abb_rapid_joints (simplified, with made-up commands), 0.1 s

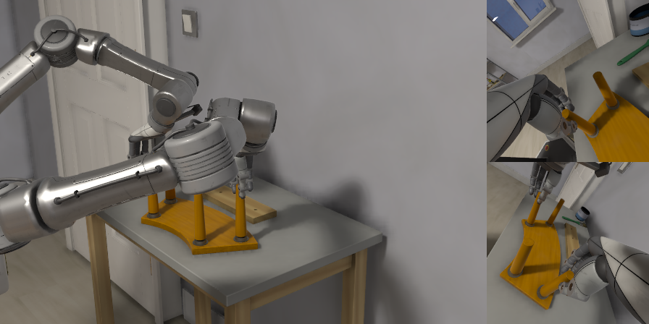R joints 99 67 -86 102 119 -50 -19, 663 -169 148, 1 0 -100, 38 92 0, 16, tips 16 36 134, 25 69 136, 7 67 136, -11 64 132. L joints 124 33 -117 80 -59 101 -24, 566 88 148, 0 0 -100, 23 -97 0, 17, tips 16 -35 134, 25 -69 135, 6 -68 135, -11 -64 131. Torso joints 506. Base. Camera -197 -1369 745, 55 76 -34, 81 -59 -2
T_ROB_R: MoveAbsJ [99.4,67.4,-86.4,102.0,119.3,-49.7,-18.9], v10, fine, tool0;
T_ROB_R: g_MoveTo 16.3;
T_ROB_R: Set_thumb [16.1,35.8,134.2];
T_ROB_R: Set_index [25.4,69.3,135.9];
T_ROB_R: Set_middle [6.6,67.2,135.9];
T_ROB_R: Set_ring [-11.0,64.1,131.5];
T_ROB_L: MoveAbsJ [123.9,32.7,-117.4,80.3,-59.4,101.1,-24.1], v10, fine, tool0;
T_ROB_L: g_MoveTo 17.4;
T_ROB_L: Set_thumb [16.0,-34.7,134.0];
T_ROB_L: Set_index [24.9,-68.7,135.4];
T_ROB_L: Set_middle [6.4,-67.9,135.1];
T_ROB_L: Set_ring [-11.2,-63.9,131.4];
Set_torso [505.5];
Set_base [0.0,0.0,0.0];

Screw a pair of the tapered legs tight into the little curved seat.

T_ROB_R: MoveAbsJ [99.5,67.4,-86.4,101.8,119.3,-49.9,-18.6], v20, fine, tool0;
T_ROB_R: g_MoveTo 12.6;
T_ROB_R: Set_thumb [17.0,39.1,134.2];
T_ROB_R: Set_index [25.3,69.3,135.8];
T_ROB_R: Set_middle [7.1,67.7,135.6];
T_ROB_R: Set_ring [-11.0,62.5,131.5];
T_ROB_L: MoveAbsJ [123.9,32.7,-117.4,80.4,-59.5,101.0,-24.3], v20, fine, tool0;
T_ROB_L: g_MoveTo 15.0;
T_ROB_L: Set_thumb [16.4,-38.2,134.1];
T_ROB_L: Set_index [24.9,-69.7,135.4];
T_ROB_L: Set_middle [6.4,-68.7,135.0];
T_ROB_L: Set_ring [-11.2,-62.2,131.4];
Set_base [-0.1,-0.1,0.0];
